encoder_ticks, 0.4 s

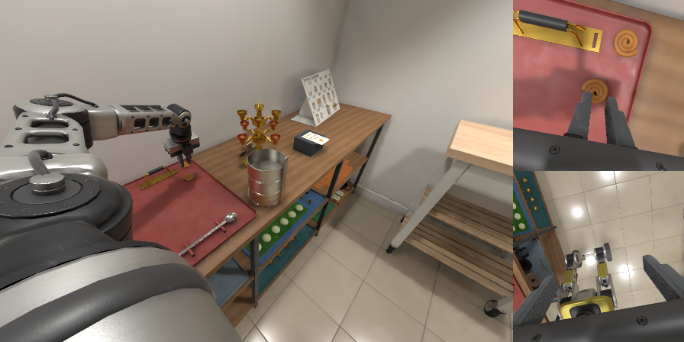R joints 152 34 -119 94 -41 99 -129, 370 -163 1253, 0 0 -100, 0 -100 0, 110. L joints 69 90 -87 71 -99 69 75, 326 682 891, 0 26 -97, 100 -1 0, 18. Torso joints 429. Base. Head 45 38. Camera 101 61 1314, 56 56 -62, 71 -71 0
3773,2433,698,3117,1578,3171,577,110,2838,3067,1055,2861,918,2828,2906,18,429,0,0,2048,2559,2480

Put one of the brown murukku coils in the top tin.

3773,2433,698,3117,1578,3171,577,110,2795,3041,1028,2837,929,2766,2921,54,429,0,0,2048,2558,2480
